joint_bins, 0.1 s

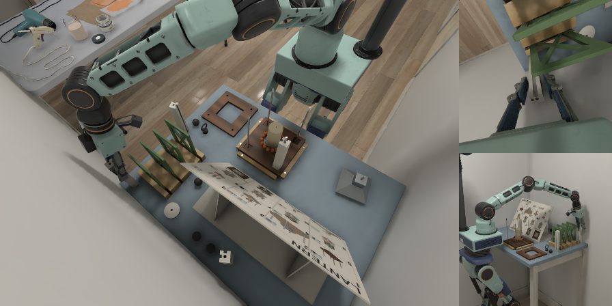R joints 3 62 -41 59 48 57 -38, 718 -243 117, 29 -3 -96, 10 100 0, 39. Torso joints 373. Base. Camera 692 203 698, -33 -33 -88, -63 78 -6

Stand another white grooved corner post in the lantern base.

128 128 128 128 128 128 128 22 128 128 128 128
